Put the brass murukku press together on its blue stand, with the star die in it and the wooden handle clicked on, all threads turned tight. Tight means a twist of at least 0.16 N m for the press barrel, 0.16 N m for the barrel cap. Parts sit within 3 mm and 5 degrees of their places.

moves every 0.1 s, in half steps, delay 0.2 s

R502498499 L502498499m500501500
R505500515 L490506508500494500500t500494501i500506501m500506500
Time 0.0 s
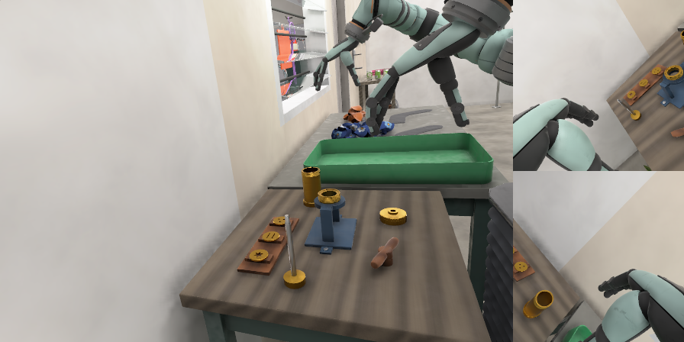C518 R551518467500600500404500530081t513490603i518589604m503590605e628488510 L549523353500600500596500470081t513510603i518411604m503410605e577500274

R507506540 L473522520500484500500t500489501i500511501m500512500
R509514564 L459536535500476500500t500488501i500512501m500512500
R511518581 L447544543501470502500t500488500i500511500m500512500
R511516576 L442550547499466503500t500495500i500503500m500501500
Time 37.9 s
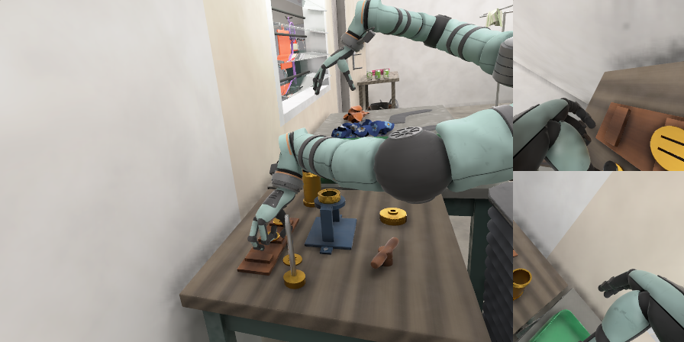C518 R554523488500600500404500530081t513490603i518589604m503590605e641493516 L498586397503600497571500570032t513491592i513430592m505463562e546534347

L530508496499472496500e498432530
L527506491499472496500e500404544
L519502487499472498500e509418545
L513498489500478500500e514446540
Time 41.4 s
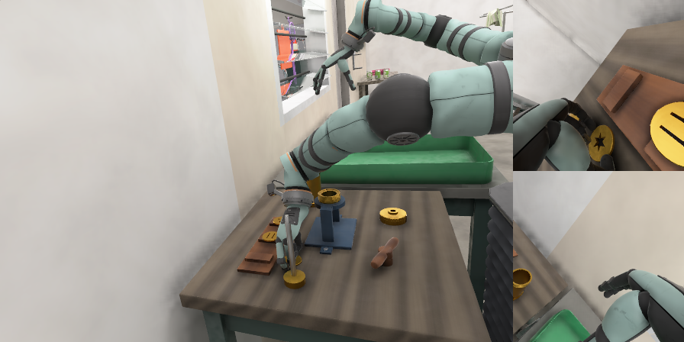C518 R554522488500600500404500530081t513490603i518589604m503590605e641493516 L506597394506600497542500591023t513485590i513435590m505463562e548519360

Lt500499500i500503500m500500499
Lm500500498
Lm500500497
R501496497 L501504504502498499500t500498500i500504500
L500504506503496501500
L501504508501494504500t501498500m500500499
L499504509501494504500e510504522
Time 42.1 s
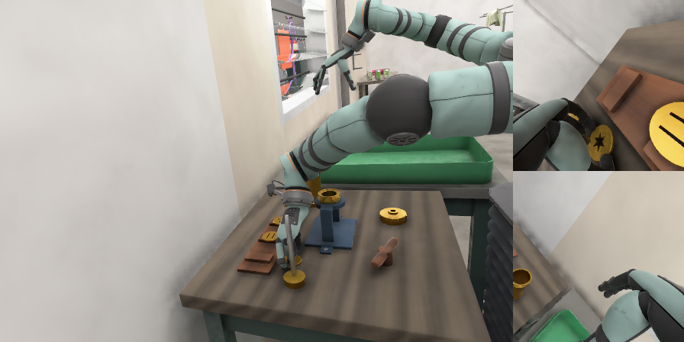C518 R554522488500600500404500530081t513490603i518589604m503590605e641493516 L506597395506600497541500591022t513484590i514436590m505463560e548519360

L501504508503496503500e508502523
L500504506503496503500e507504515
hold
L502504499
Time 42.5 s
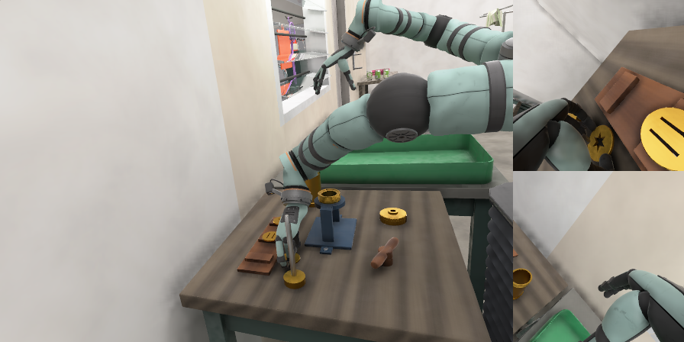C518 R554522488500600500404500530081t513490603i518589604m503590605e641493516 L506597397503600498538500593022t513484590i514436590m505463559e550519364

hold
hold
L502486499
L499472503
L490476508t501496500i501505500m500500498
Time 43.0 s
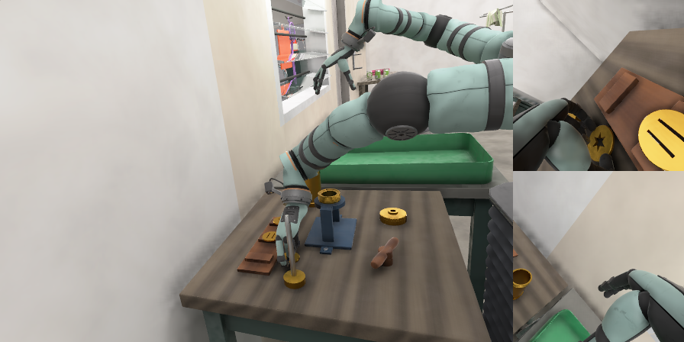C518 R554522488500600500404500530081t513490603i518589604m503590605e641493516 L505597397502600499537500593022t513484590i514437590m505463559e550518364

L484490510t501494499i501506499
L489502506i501507499
L496506501t500493498i501508498m500500499
Lt500492498m500500499
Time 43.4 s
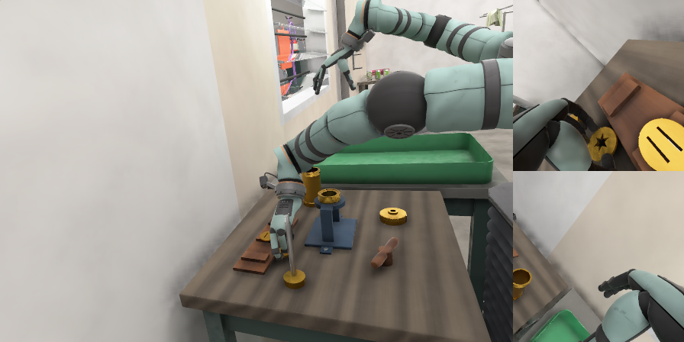C518 R554522488500600500404500530081t513490603i518589604m503590605e641493516 L503594399503600499537500593021t514484591i514437591m505463557e551518366

Lt500491498i501509497
Lt500490498i501510497m500500499
hold
Lt500492498i501508497m500500499
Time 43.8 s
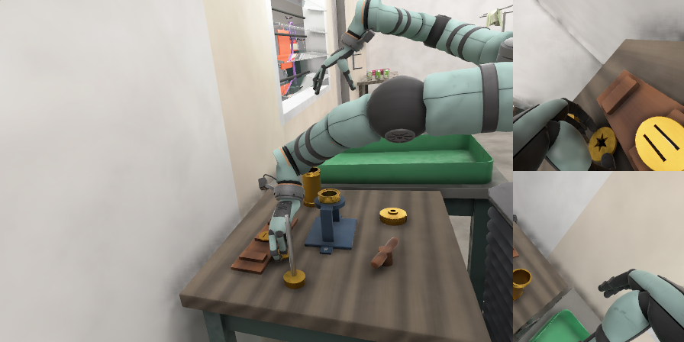C518 R554522488500600500404500530081t513490603i518589604m503590605e641493516 L502595400502600499537500593021t514484591i514438592m505463556e551520367

L501500497t500497499i500503499
Lt500501500i500499500m500500501
L503500497t500502500m500500501
Lt500503500i500498500
Lt498505500i500495500m500500502
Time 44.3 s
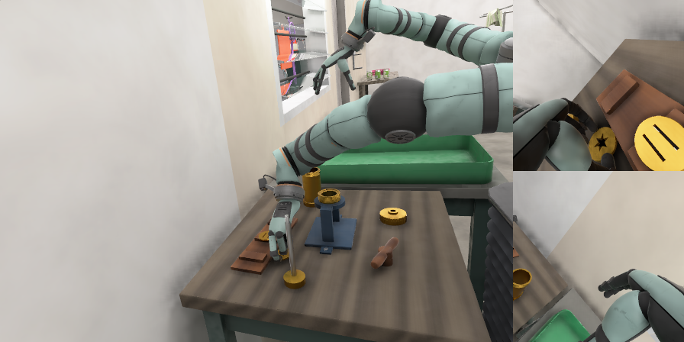C518 R554522488500600500404500530081t513490603i518589604m503590605e641493516 L502595400502600499537500593021t514484591i513437592m506463555e551520367

Lt499506501i499493500m500500504
Lm500500505
hold
L501496497500502500500
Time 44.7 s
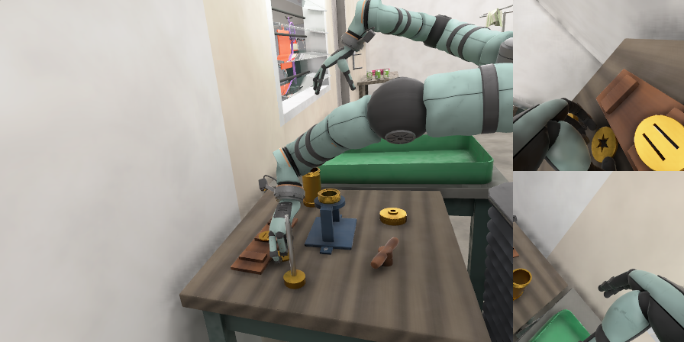C518 R554522488500600500404500530081t513490603i518589604m503590605e641493516 L502595400502600499537500593028t513488591i513433592m505463558e551520367

L501496497500516500500m500500501
L503496497500530500500m500500501e492480484
L503496497500538500500
L501496496500536500500
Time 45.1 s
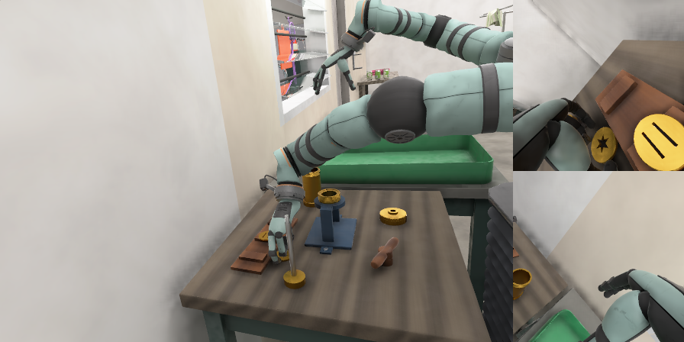C518 R554522488500600500404500530081t513490603i518589604m503590605e641493516 L502595400502600499542500591032t513491592i513430592m505463561e551519366

L501502497500526500500
L501508497502514499500
L501510497
L503508497
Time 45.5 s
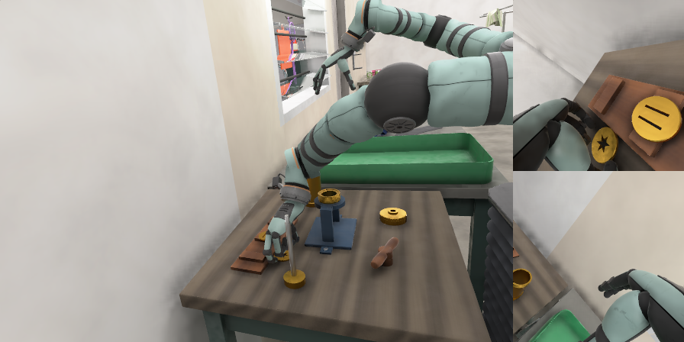C518 R554522488500600500404500530081t513490603i518589604m503590605e641493516 L502596399502600498563500578032t513491592i513430592m505463562e549515362

L503508497
L501508497t499501500
hold
Li500501501
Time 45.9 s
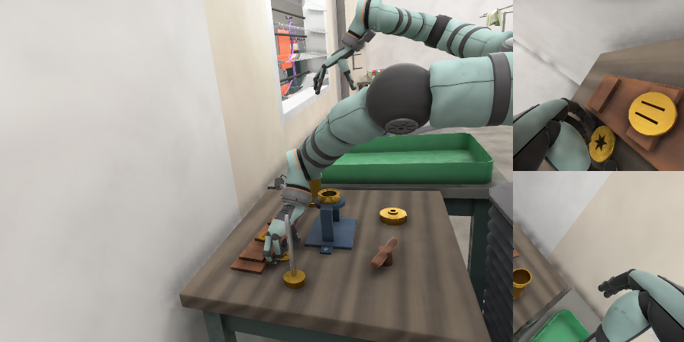C518 R554522488500600500404500530081t513490603i518589604m503590605e641493516 L502596400502600499564499576032t513491591i513429591m505463562e548515361

Lt500498499i501504500
Lt501495499i501506500
L503508497
Lt501495500
Lt500495500i500505501
hold
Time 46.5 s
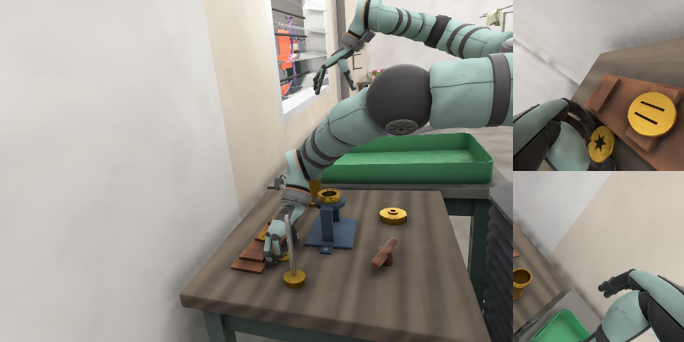C518 R554522488500600500404500530081t513490603i518589604m503590605e641493516 L502597400502600499564500576028t513488590i513433591m505463562e548516361

Li500505501
Lt501498500
Lt500501500i500502500
L504506499t500499500i500503500m500500499
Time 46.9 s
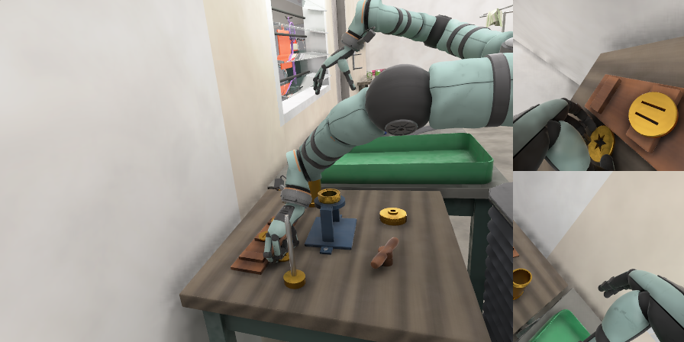C518 R554522488500600500404500530081t513490603i518589604m503590605e641493516 L502597399502600499564500576022t513484590i514436591m505463562e548516361

L503506497t500498500i500504500m500500498
L503506490500500500500m500500497
L503506484t500497500
L499506479503500501500
L496506476
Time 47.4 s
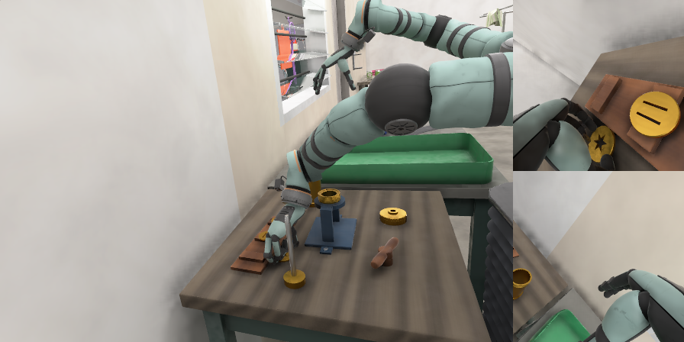C518 R554522488500600500405500530081t513490603i518589604m503590605e641493516 L502597399501600499565500576022t514485590i514438590m505463560e548515360

L494506475503498501500
L492506477503498501500
L493506479
L493506479501500502500
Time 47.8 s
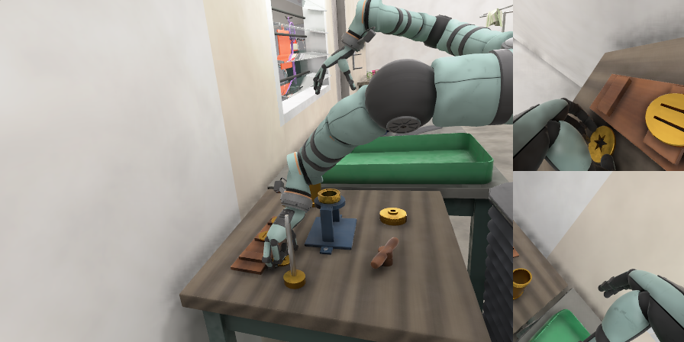C518 R554522488500600500404500530081t513490603i518589604m503590605e641493516 L501597395500600500565500576022t513485590i514438590m505463559e547514357

L497506484
hold
hold
L500476494
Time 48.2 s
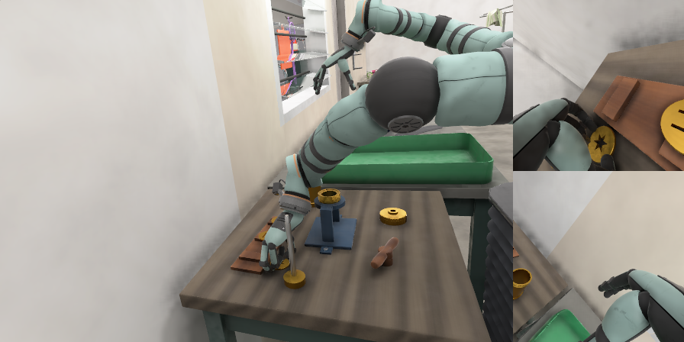C518 R554522488500600500404500530081t513490603i518589604m503590605e641493516 L500597392499600501565500576022t513485590i514438590m505463559e546513354

L498452494
L483454506t500495499i500505499m500500499
L468476517t501495499i501505499
L458494520t501495499i501505499m500500498
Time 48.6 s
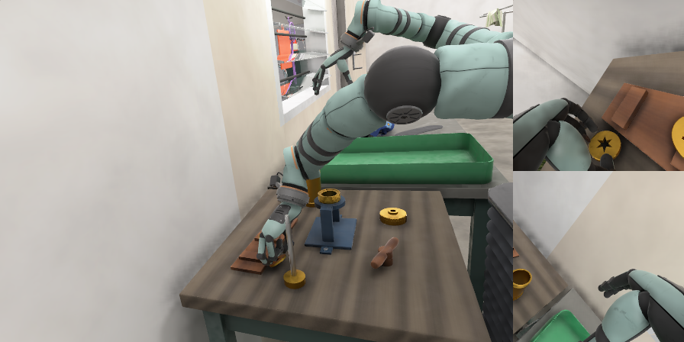C518 R554522488500600500404500530081t513490603i518589604m503590605e641493516 L498591392499600501565500576019t513483590i514440591m505463559e546510353

L460504518t501501501i500501501m500500504
L473508509t501498501i500503501
L490508501i500503502
Lt500496500i500504501
